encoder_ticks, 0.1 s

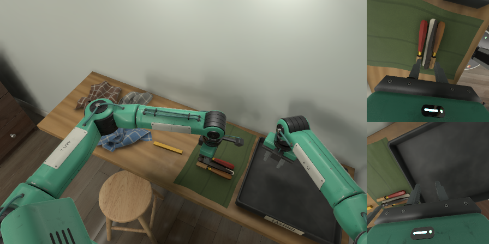R joints 112 41 -118 85 -73 79 -132, 667 -294 105, 0 0 -100, -16 -99 0, 40. L joints 88 7 -86 81 87 -92 -16, 599 -74 72, 1 -1 -100, -100 -1 -1, 36. Torso joints 575. Base. Camera 133 -191 927, 53 26 -80, 44 -90 0
3318,2519,711,3017,1217,2947,542,40,3053,2126,1065,2965,3042,996,1870,36,575,0,0,2048

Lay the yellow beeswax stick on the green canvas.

3320,2518,706,3018,1219,2944,543,40,3063,2199,1052,3030,3057,1004,1875,38,576,0,0,2048
